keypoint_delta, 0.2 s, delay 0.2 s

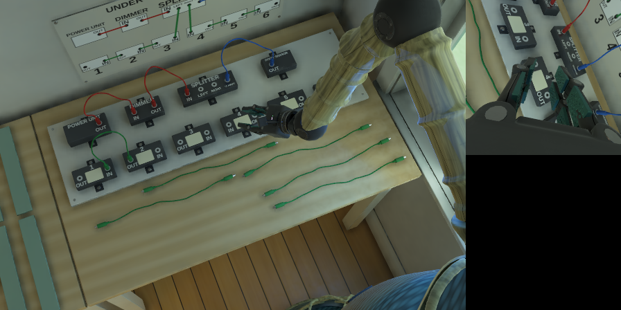R 54 1459 660, -65 67 36, 26 -25 93, 35. Camera 1571, 0 94 35, 100 0 0

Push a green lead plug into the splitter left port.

R483483500610563435562569449
